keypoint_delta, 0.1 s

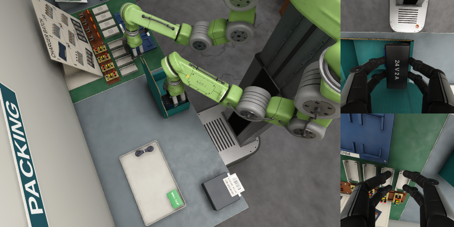R -204 981 706, -12 99 -5, 62 4 -78, 24, tips 18 -20 146, 18 20 147, -18 20 147, -18 -20 147. L 6 948 446, 2 100 -1, 41 -1 -91, 45, tips 18 30 147, 18 -31 147, -18 -31 146, -18 30 146. Base. Camera 1886, -1 93 36, 100 2 0

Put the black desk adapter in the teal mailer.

R500500500497500504503500497i500500500m500500499r500500500 L474501546494501517505499490t500486496i500521494m500520494r500480494 B500500500
